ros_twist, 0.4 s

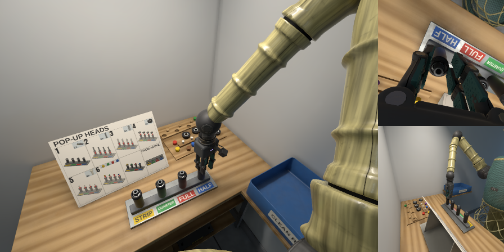R 514 -261 144, 0 0 -100, -27 96 0, 33. Base. Camera 130 -33 712, 72 -30 -63, -38 -93 0

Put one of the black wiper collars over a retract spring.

twist: {linear: {x: 0.000, y: -0.001, z: 0.032}, angular: {x: 0.00, y: 0.00, z: -0.01}}
gripper: {position: 0.036}
cmd_vel: {linear: {x: 0.000, y: 0.000}, angular: {z: 0.000}}
